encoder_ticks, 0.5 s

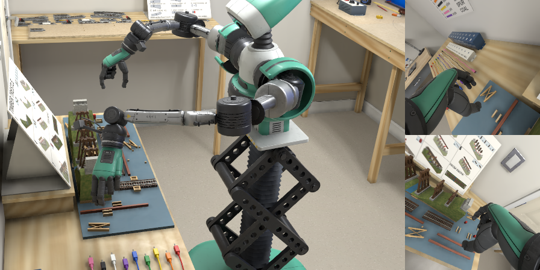R joints 99 67 -83 118 67 -75 54, 505 -228 202, 0 1 -100, 100 -1 0, 39, tips 15 10 125, 15 84 125, 6 44 74, -10 40 66, -22 39 60. L joints 101 42 -104 72 61 -87 100, 624 352 112, 0 -2 -100, -38 -92 2, 42, tips 15 -19 124, 24 -75 125, 6 -75 125, -10 -40 66, -22 -39 60. Torso joints 273. Base. Camera 777 1657 981, -28 -84 -46, -96 29 6
3175,2815,1104,3395,2811,1191,2659,39,15,10,125,15,84,125,6,44,74,-10,40,66,-22,39,60,3201,2528,867,2870,2745,1056,3187,42,15,-19,124,24,-75,125,6,-75,125,-10,-40,66,-22,-39,60,273,0,0,2048

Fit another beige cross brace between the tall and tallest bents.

3174,2814,1104,3395,2811,1191,2659,39,15,9,125,15,84,125,6,44,74,-10,40,66,-21,39,60,3105,2435,871,2702,2731,1078,3263,42,15,-19,124,24,-75,125,6,-75,125,-10,-41,66,-21,-39,60,273,0,0,2048
